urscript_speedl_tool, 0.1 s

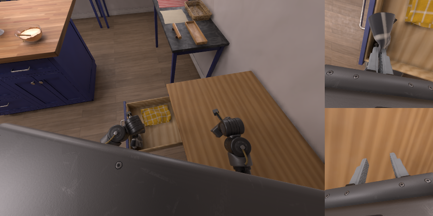R 322 692 267, 14 93 35, 75 -33 57, 50. L -173 742 250, -22 96 15, 96 18 23, 5. Base. Head 12 60. Camera 1624, 0 87 50, 100 0 0

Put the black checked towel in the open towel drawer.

speedl(in_tool([0.000, 0.000, 0.000, 0.00, 0.00, 0.00]), a=5) # right
rq_move(139) # right
speedl(in_tool([-0.010, 0.089, 0.038, 0.02, -0.07, 0.01]), a=5) # left
rq_move(255) # left
set_base([0.000, 0.000, 0.00])
set_head([0.00, 0.00])
